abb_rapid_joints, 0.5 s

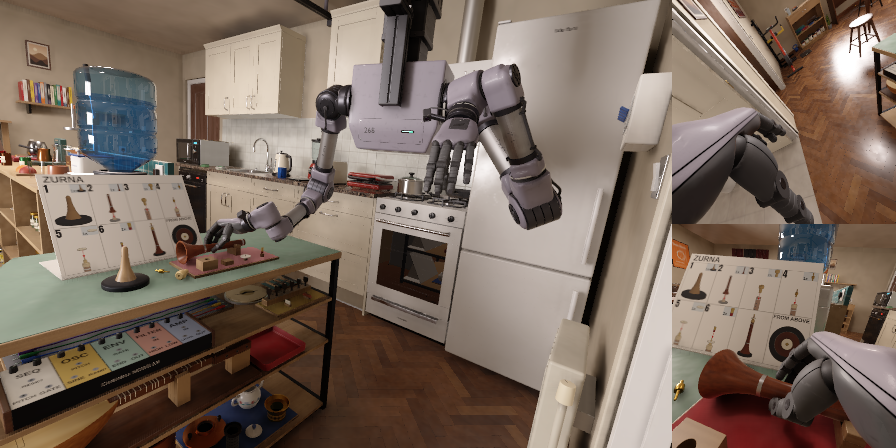R joints -26 16 97 -50 -69 136, 308 -504 53, 47 -33 -82, -21 -94 26, 24, tips 15 26 124, 22 65 125, 5 64 125, -12 59 122, -31 60 110. L joints 22 33 138 -144 115 -153, 403 224 341, 0 0 -100, -100 0 0, 96, tips 15 12 123, 26 -105 124, 5 -106 125, -16 -106 122, -40 -102 103. Torso joints 649. Base. Camera 1084 338 377, -88 -43 -20, -46 89 8
T_ROB_R: MoveAbsJ [-25.8,15.8,97.4,-49.8,-68.5,136.3], vmax, fine, tool0;
T_ROB_R: g_MoveTo 24.0;
T_ROB_R: Set_thumb [14.9,25.7,124.4];
T_ROB_R: Set_index [22.1,65.1,125.4];
T_ROB_R: Set_middle [5.0,64.3,125.4];
T_ROB_R: Set_ring [-11.9,59.4,122.4];
T_ROB_R: Set_little [-30.7,59.8,109.6];
T_ROB_L: MoveAbsJ [21.7,33.0,138.4,-144.3,115.2,-153.1], vmax, fine, tool0;
T_ROB_L: g_MoveTo 96.0;
T_ROB_L: Set_thumb [15.0,12.0,123.1];
T_ROB_L: Set_index [25.9,-105.4,124.4];
T_ROB_L: Set_middle [5.0,-106.2,125.3];
T_ROB_L: Set_ring [-16.1,-106.3,121.7];
T_ROB_L: Set_little [-39.7,-102.0,103.2];
Set_torso [649.0];
Set_base [0.0,0.0,0.0];

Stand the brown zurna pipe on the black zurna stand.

T_ROB_R: MoveAbsJ [-26.3,16.3,99.6,-48.9,-69.8,135.0], vmax, fine, tool0;
T_ROB_R: g_MoveTo 5.9;
T_ROB_R: Set_thumb [16.4,43.1,119.3];
T_ROB_R: Set_index [21.1,55.4,122.5];
T_ROB_R: Set_middle [5.0,61.4,123.4];
T_ROB_R: Set_ring [-11.9,57.4,120.9];
T_ROB_R: Set_little [-30.3,60.4,109.5];
Set_base [0.2,-0.2,0.0];
